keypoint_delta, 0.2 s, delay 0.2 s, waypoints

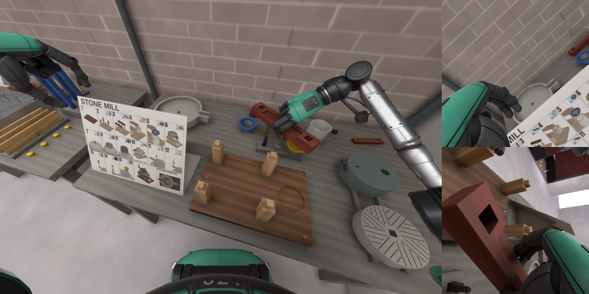R 214 352 396, -30 85 44, -82 1 -57, 37, tips 16 21 124, 24 73 125, 7 73 125, -10 43 56, -22 42 51. L -329 170 298, 10 97 23, -41 25 -88, 50, tips 15 -14 124, 24 -79 126, 6 -79 126, -10 -40 66, -21 -39 59. Base. Head 0 42. Camera 550, 0 77 64, 100 0 0

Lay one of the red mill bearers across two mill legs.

R450504489449501472492501469t504542483i497478494m499479493r500500500l500500500 L500501499497500497501498505t500500500m500500500r500500500l500500500 B500500500 E501500
